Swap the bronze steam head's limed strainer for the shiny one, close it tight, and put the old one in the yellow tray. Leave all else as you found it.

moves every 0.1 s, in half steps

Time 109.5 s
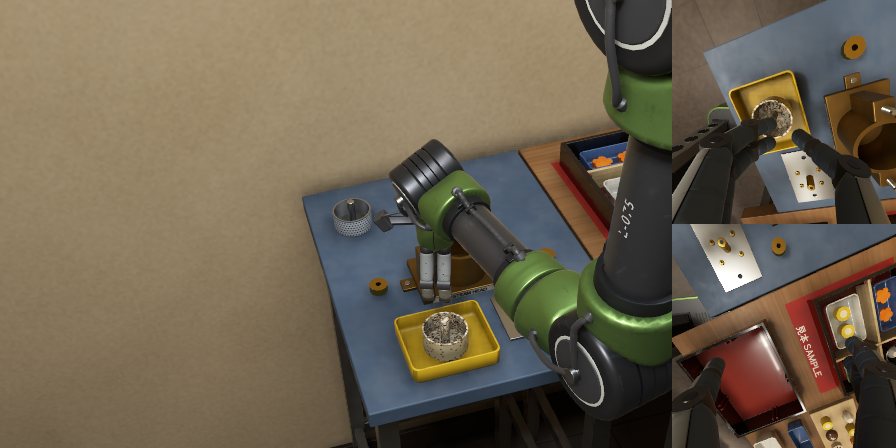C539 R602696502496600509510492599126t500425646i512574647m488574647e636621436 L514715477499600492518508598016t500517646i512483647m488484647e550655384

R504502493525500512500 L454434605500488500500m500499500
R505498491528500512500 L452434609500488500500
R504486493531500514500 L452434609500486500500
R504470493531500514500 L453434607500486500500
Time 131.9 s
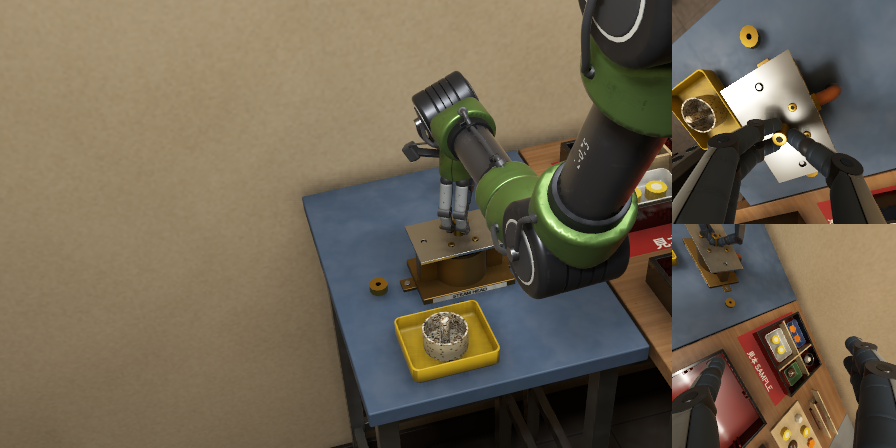C539 R602664501473575561518442580126t500425646i512574647m488574647e648646406 L525715508495599488536513592004t500511646i512489647m488491646e543647415

L502508497
L503508499
L503508499
hold
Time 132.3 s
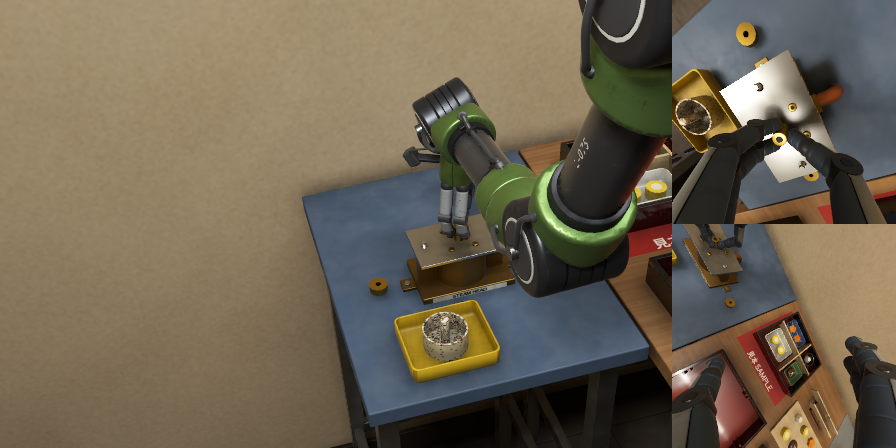C539 R602664501473575561518442580126t500425646i512574647m488574647e648646406 L525718508495599488536513592004t500511645i512489647m488491646e543647415

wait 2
L502500497t500491496i500509496m500506497
Lt500499500i500501500m500501500
Lt500501500i500499500m500499500
Lt500503500i500498500m500497500
Lt500504500i500497500m500496500
Lt500507500i500493500m500492500
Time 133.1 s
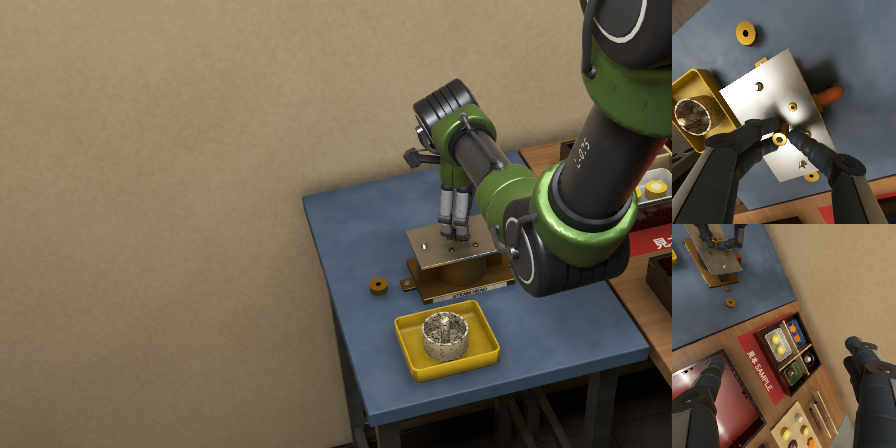C539 R602664501473575561518442580126t500425646i512574647m488574647e648646406 L525718508495599488536513592010t500514646i512486647m488488646e543647415

L501498498t500508500i500491499m500490500
Li500494499m500494500
Li500498499
hold
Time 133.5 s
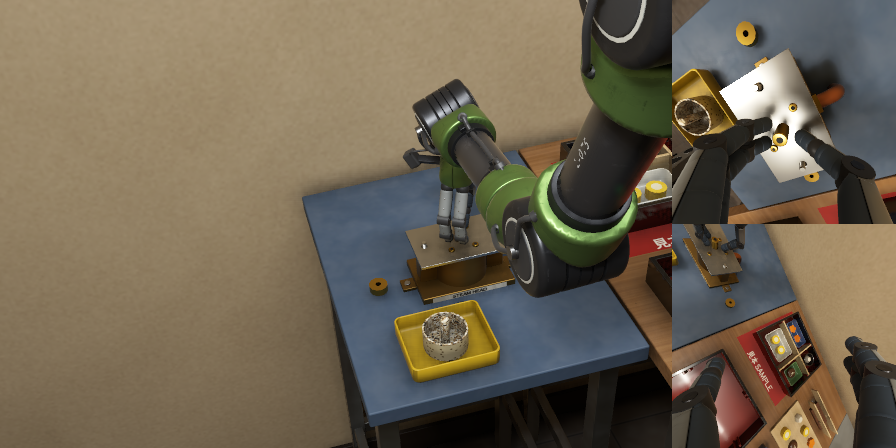C539 R602664501473575561518442580126t500425646i512574647m488574647e648646406 L525718508495599488536513592024t500520646i512479646m488480647e543647415

L501494498i500501500
L501488498
L501478498t500501500
L502468497
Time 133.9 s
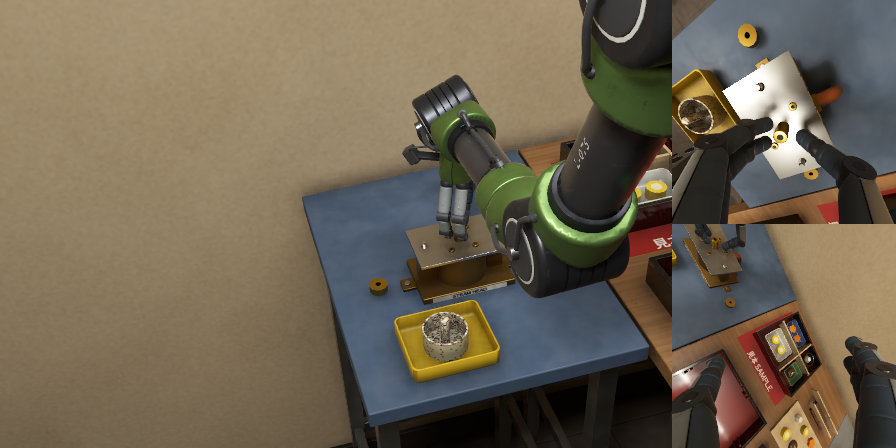C539 R602664501473575561518442580126t500425646i512574647m488574647e648646406 L525716508495599488536513592024t500522646i512480646m488480647e543647415

L508462498t500506500i500494500m500494500
L517462498
L539470500503502499500
L569484501504502498500i500497500m500497500
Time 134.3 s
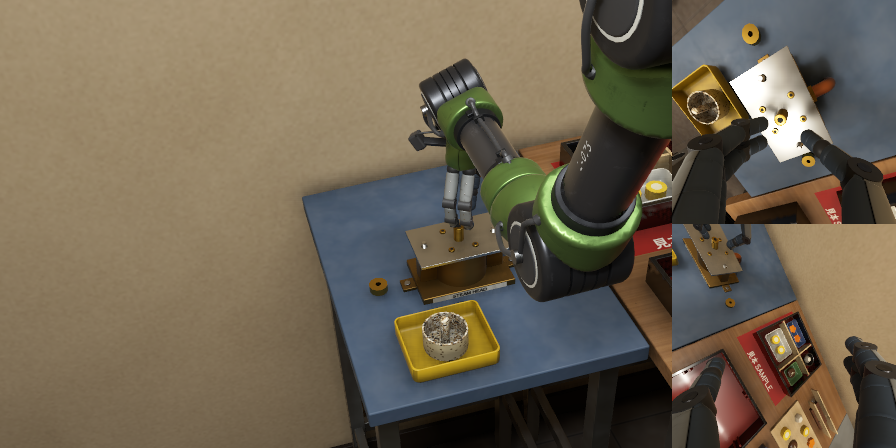C539 R602664501473575561518442580126t500425646i512574647m488574647e648646406 L529710509495599489537512592035t500527646i512475646m488475647e544648414

L596502503506504497500
L609516504508504498500
L612532503508506498500
L605548503509506496500
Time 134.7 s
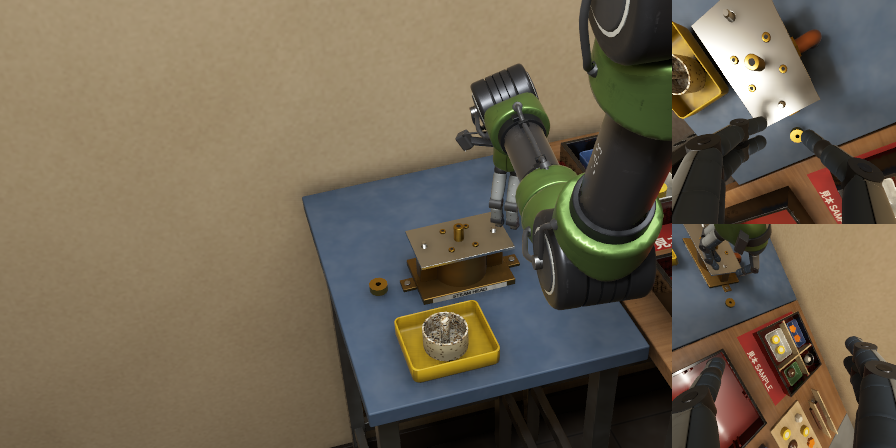C539 R602664501473575561518442580126t500425646i512574647m488574647e648646406 L547714510496600494539507592037t500527646i512474647m488474647e549649411

L590562502507506495500
L566570502507504495500
L542568499
L519554499504502498500
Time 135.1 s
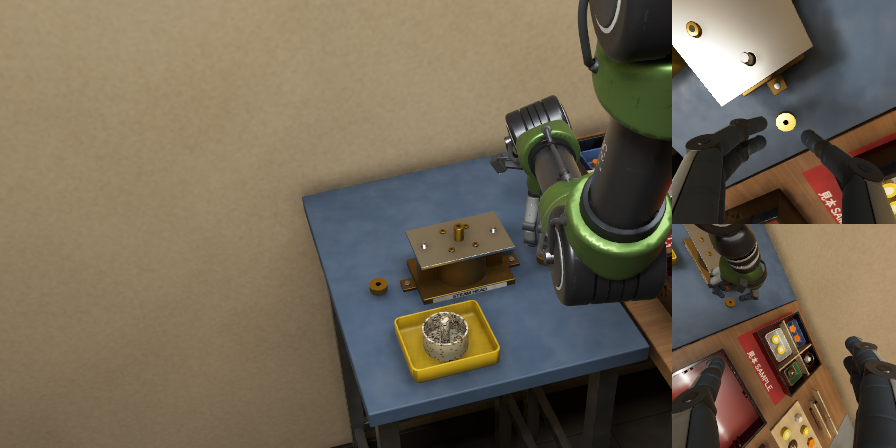C539 R602664501473575561518442580126t500425646i512574647m488574647e648646406 L559726510498600497542503591037t500527646i512474647m488473647e552649411

L508534498
L504516498
hold
hold
L499498497
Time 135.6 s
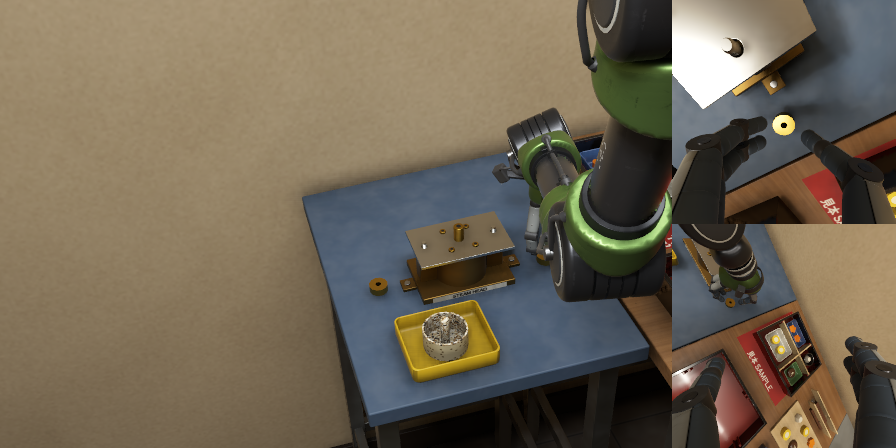C539 R602664501473575561518442580126t500425646i512574647m488574647e648646406 L559729510499600498542502591037t500527646i512474647m488473647e552649412

hold
L501504498
L504516498
L504526498
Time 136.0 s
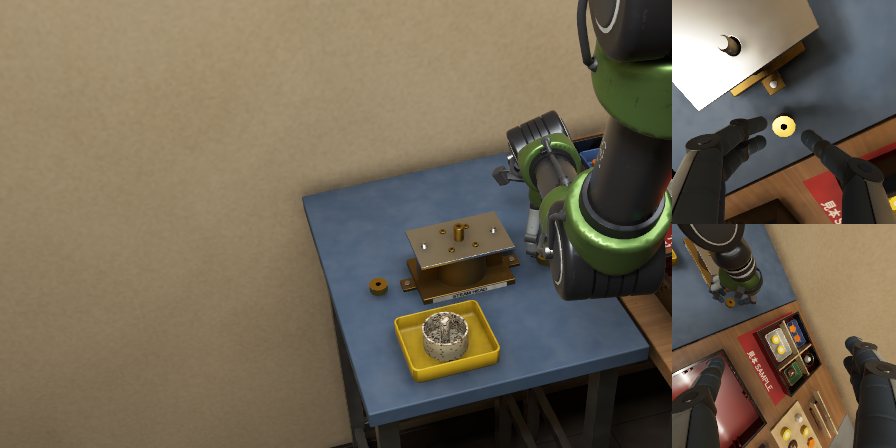C539 R602664501473575561518442580126t500425646i512574647m488574647e648646406 L559731510499600498542503591037t500527646i512474647m488473647e552649413

L504530498
L501528498
L501522498
L501516498
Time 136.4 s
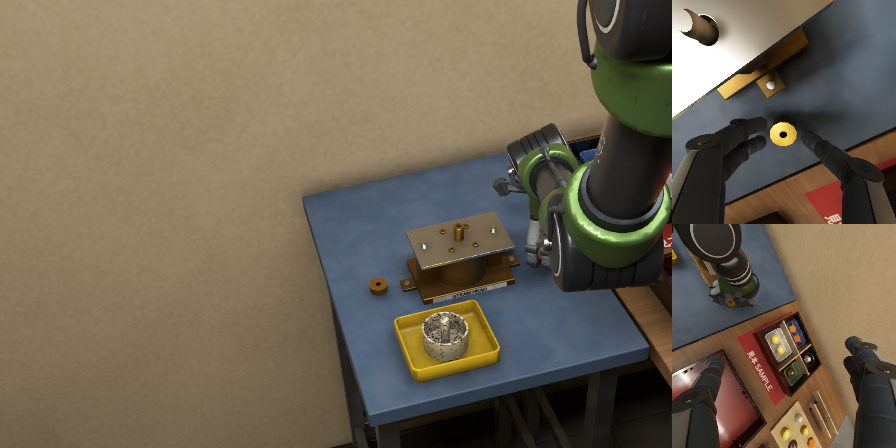C539 R602664501473575561518442580126t500425646i512574647m488574647e648646406 L559736510499600498542503591037t500527646i512474647m488473647e552648415

L501508498
hold
hold
Lt500494500i500505500m500505500
hold
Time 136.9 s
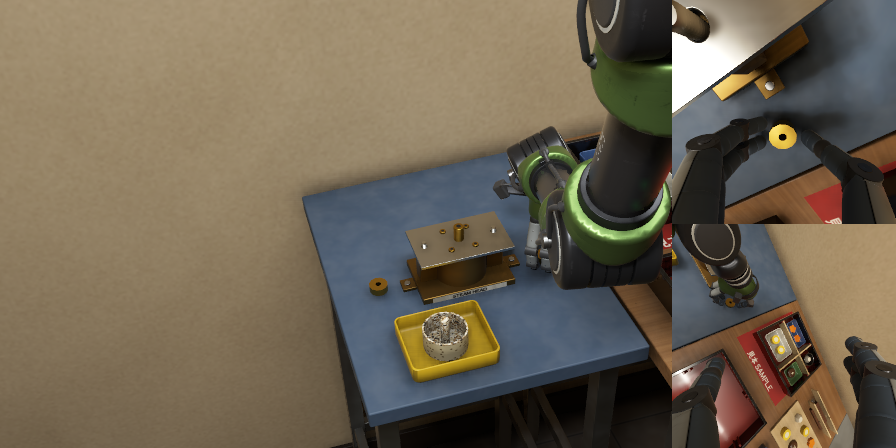C539 R602664501473575561518442580126t500425646i512574647m488574647e648646406 L559737511499600498542502591035t500527646i512474647m488474647e552648415

Li500505500m500505500
Lt500494500i500505500m500505500
Lt500494500i500505500m500505500
Lt500494500i500505500m500505500
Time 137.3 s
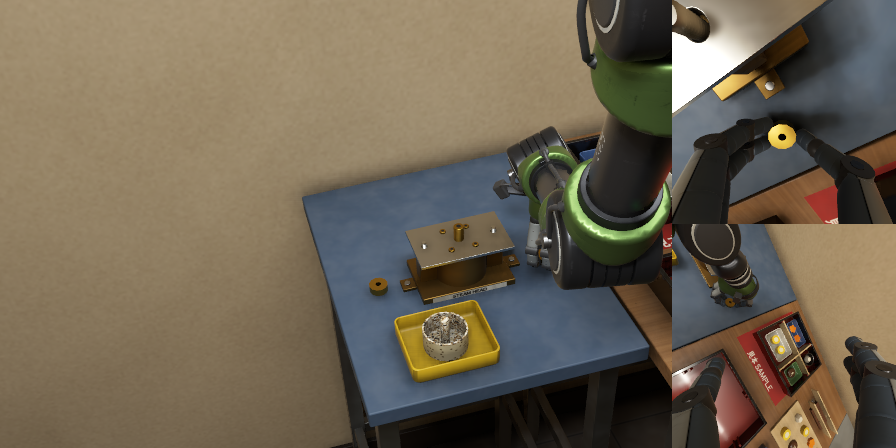C539 R602664501473575561518442580126t500425646i512574647m488574647e648646406 L559737511499600498542502591022t500520646i512480647m488480647e552648415

Lt500498500i500501500m500501500
Lt500493497i500504498m500505498
Lt500488495i500508497m500509497
Lt500484493i500512496m500513495
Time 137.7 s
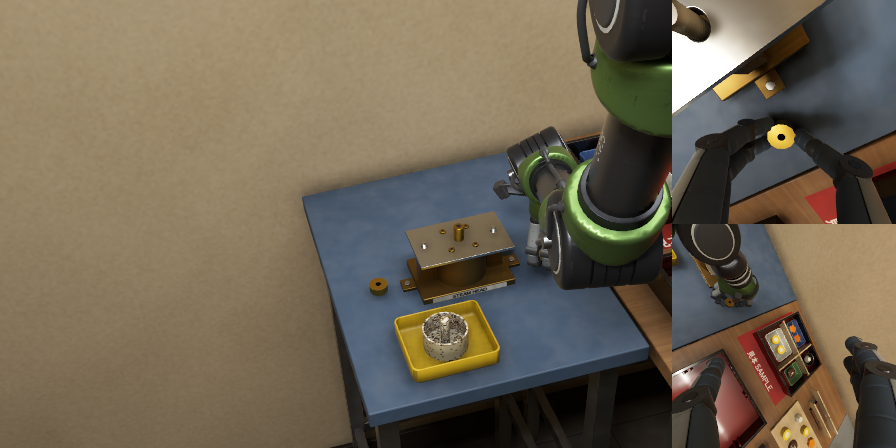C539 R602664501473575561518442580126t500425646i512574647m488574647e648646406 L559737510499600498542503591020t500518645i512481646m488480647e552648415

hold
Li500512496m500514495
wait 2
L501480498502498501500
L498460496502494501500
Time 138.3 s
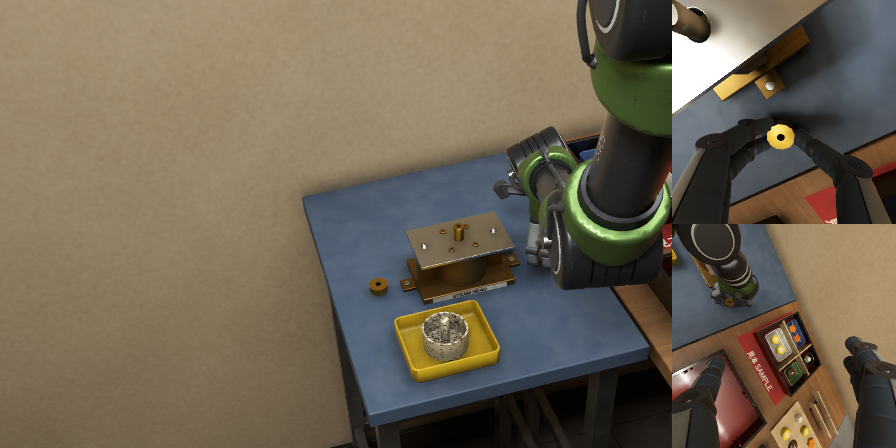C539 R602664501473575561518442580126t500425646i512574647m488574647e648646406 L559736511499600498542502591019t500517645i512481646m488480647e552648415

L488430497500484500500
L472408497500474500500
L447400499500464500500
L429408498500460500500
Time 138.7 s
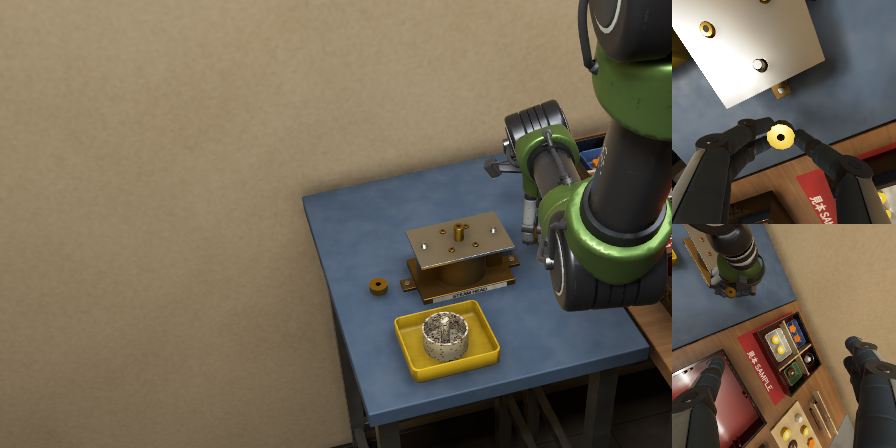C539 R602664501473575561518442580126t500425646i512574647m488574647e648646406 L555722510499600498529502596019t500517645i512481646m488480647e552650409

L418426498500462500500
L418448498500466500500
L436478499500476500500
L459502499499484502500
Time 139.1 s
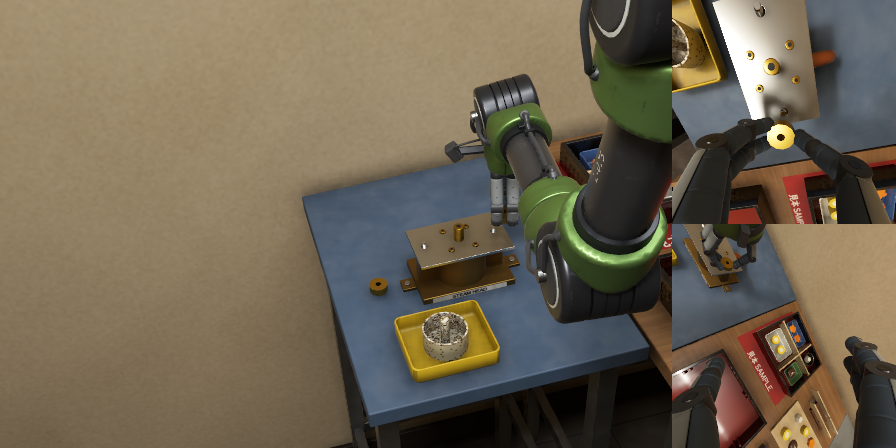C539 R602664501473575561518442580126t500425646i512574647m488574647e648646406 L541713510500600498509502600019t500517645i512481646m488480647e549650408

L482508499
L494504499
hold
hold
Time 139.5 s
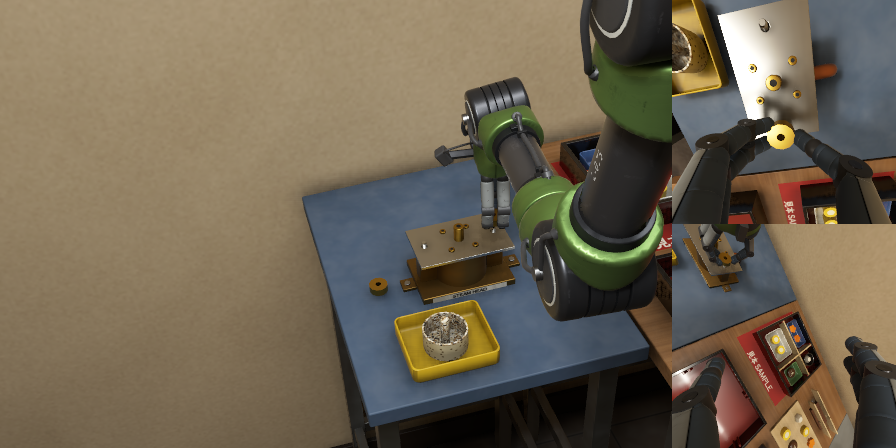C539 R602664501473575561518442580126t500425646i512574647m488574647e648646406 L538714511500600498505502600019t500517645i512481646m488480647e549650408

L503506499
L502512501
L502516501
L503514499
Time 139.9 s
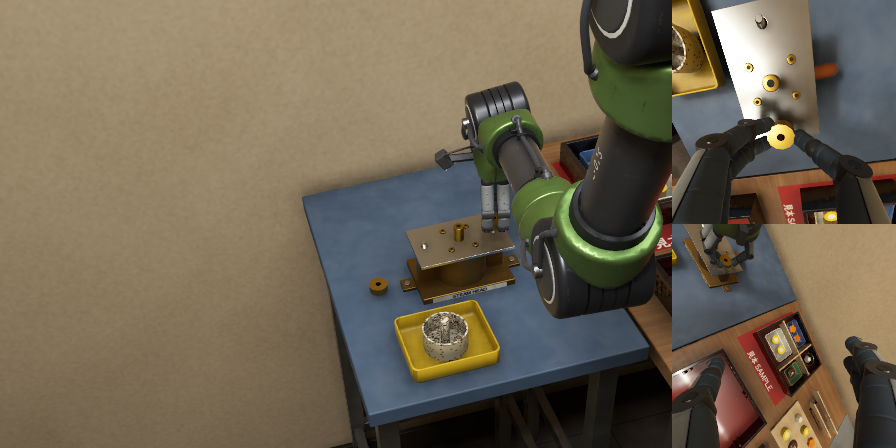C539 R602664501473575561518442580126t500425646i512574647m488574647e648646406 L538716511500600498505502600019t500517645i512481646m488480647e549650409

hold
L502504497
hold
hold
